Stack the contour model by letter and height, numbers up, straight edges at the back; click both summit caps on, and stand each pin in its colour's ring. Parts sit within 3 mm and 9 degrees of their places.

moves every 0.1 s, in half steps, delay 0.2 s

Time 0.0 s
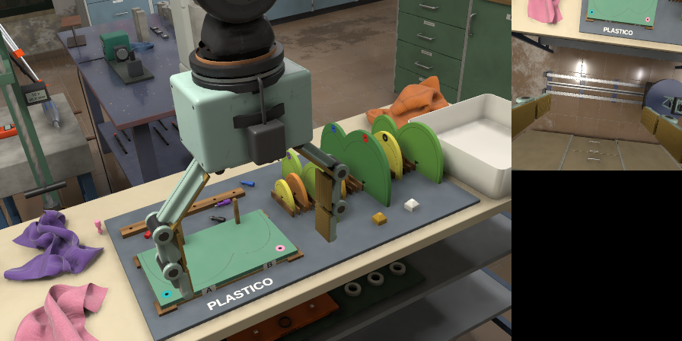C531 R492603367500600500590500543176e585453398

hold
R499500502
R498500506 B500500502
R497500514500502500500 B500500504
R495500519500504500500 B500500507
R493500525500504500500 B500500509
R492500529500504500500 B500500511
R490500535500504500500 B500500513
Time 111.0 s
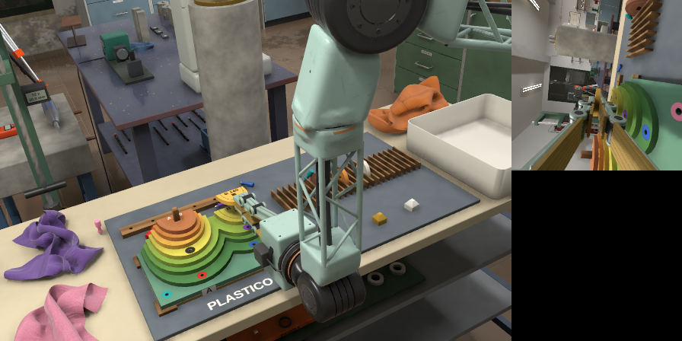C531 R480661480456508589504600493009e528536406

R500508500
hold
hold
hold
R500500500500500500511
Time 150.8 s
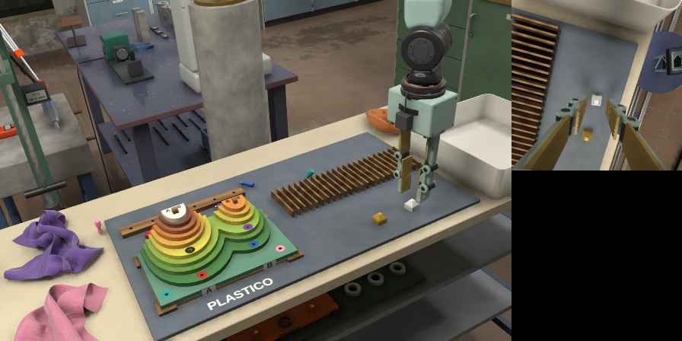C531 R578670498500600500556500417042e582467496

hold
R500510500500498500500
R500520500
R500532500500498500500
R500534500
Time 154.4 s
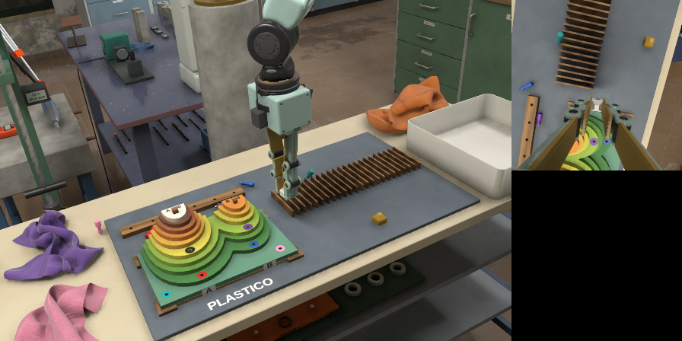C531 R501658492502600500550499413023e563476471

R407490492501508504500
R434500495
R463508497
R485508499
hold
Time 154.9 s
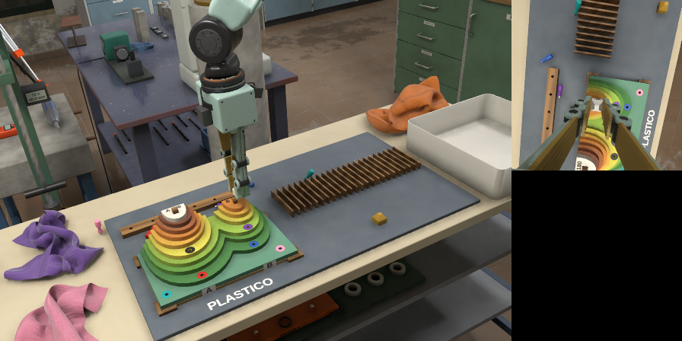C531 R476654490502600500545499411023e554485467

R502500501
hold
hold
R499504502
R499508502498502499500
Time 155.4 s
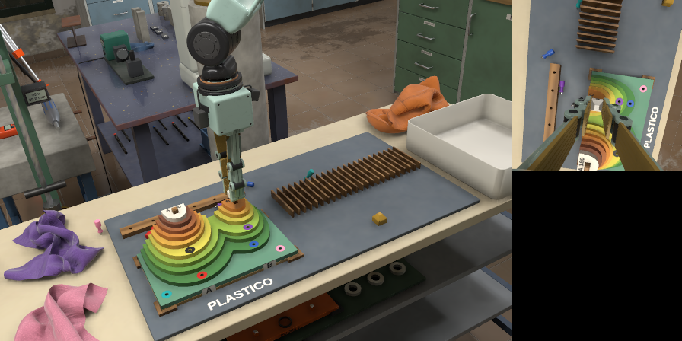C531 R474655490500600500545500411023e554486467

R499514502
R500518500
R500522500
R500522500
R500520500
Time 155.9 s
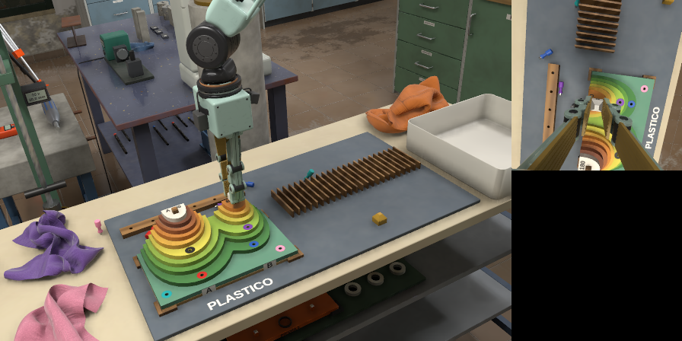C531 R474657490500600499544499410023e553488468

R500526500
R500530500
R500534500
R500536500
hold
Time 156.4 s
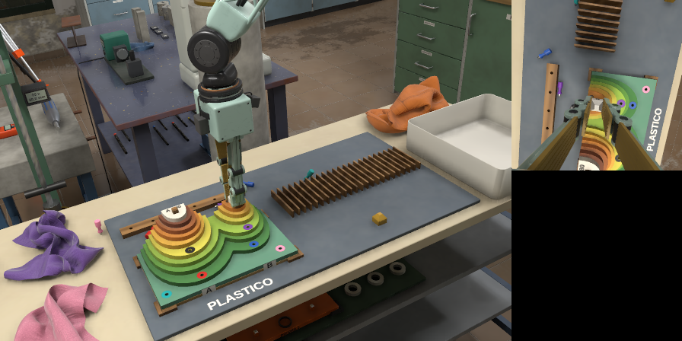C531 R474659490500600500544500410023e552489468

hold
R500532500
R500526500
R500516500
R500508500
R500502500
R500498500
R500496500
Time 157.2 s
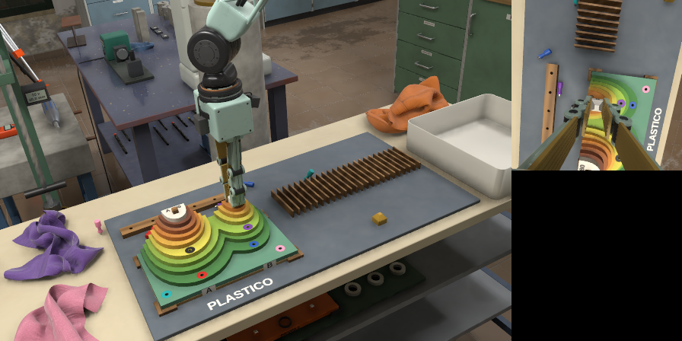C531 R474659490500600500544500410023e552489468

hold
hold
R500496500500498500513
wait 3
R500498500
R501488498
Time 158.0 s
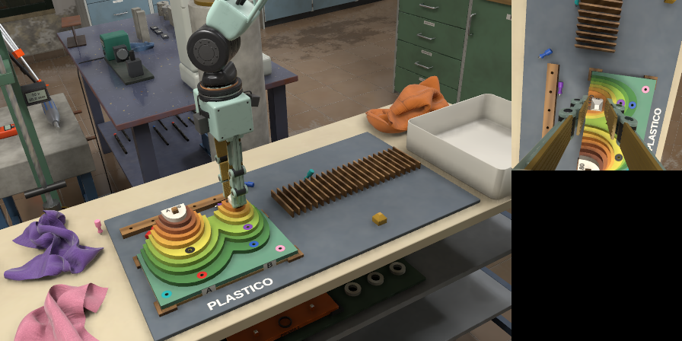C531 R474658490500600500544500410036e552488468

R511476500500500500506
R530468498
R558472500
R584478499499500502500
R603490497
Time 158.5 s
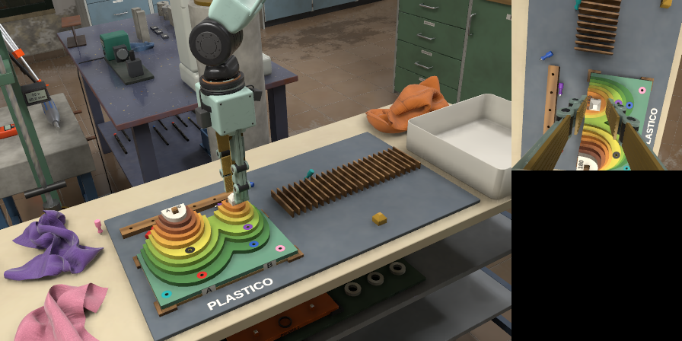C531 R477654490500600500545500410042e555484467

R612492496502500501500
R612496496
R612498496501500498500
R610508496
R608520497
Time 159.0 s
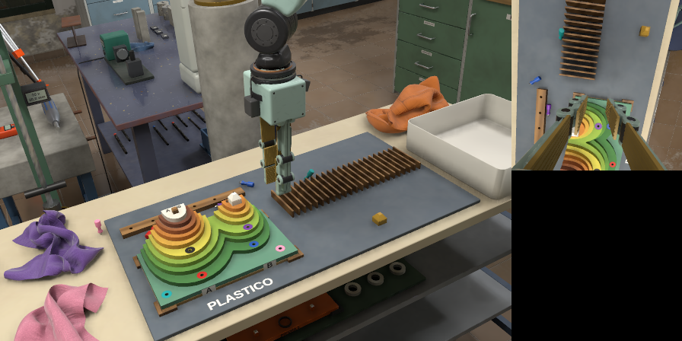C531 R502651489496600501545503411042e568469468

R606532496
R606540496
R604544495
R603546497498502493500
R597546497
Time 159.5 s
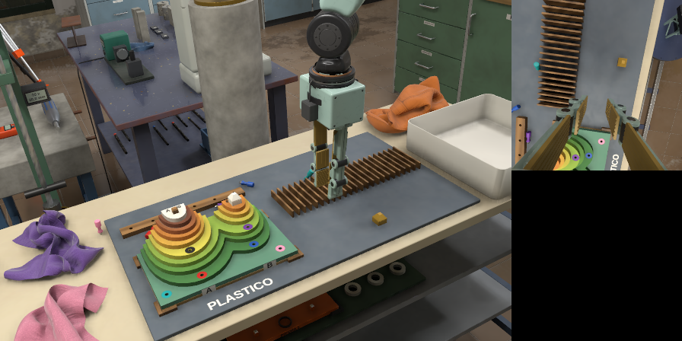C531 R530656488496600501545503411042e575463472

R589546496
R572538496499502496500
R546528497
R522516497
R506508500
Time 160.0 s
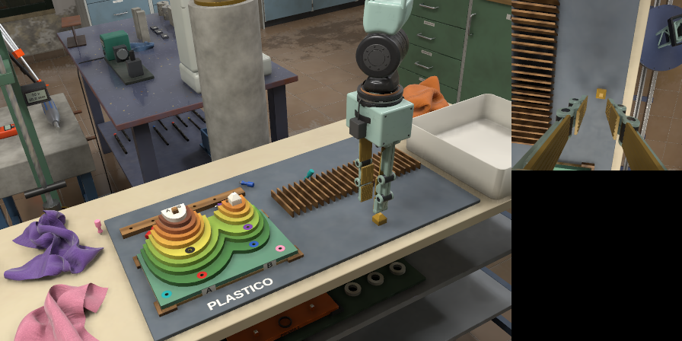C531 R554668488498600501543501410042e574467479

hold
R498500499499500497500
hold
hold
hold
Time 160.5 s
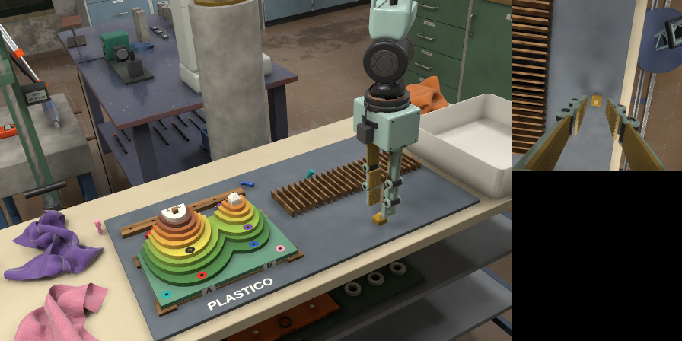C531 R557670487500600500543500410042e572469480

R500508500
R500518500
R500530500500502500500
R500536500
R500532500
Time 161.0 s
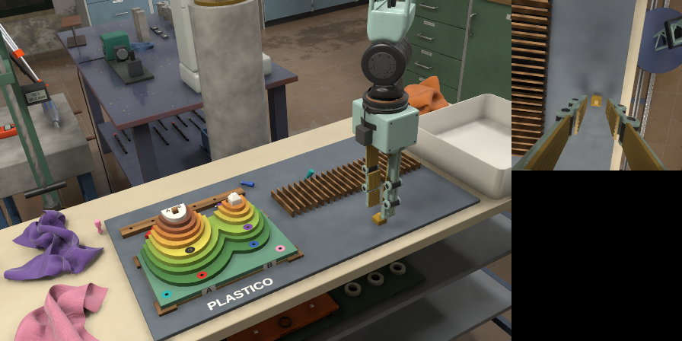C531 R556672487500600500543500410042e571470481

R500524500
hold
R500504500
hold
R500500500500500500470
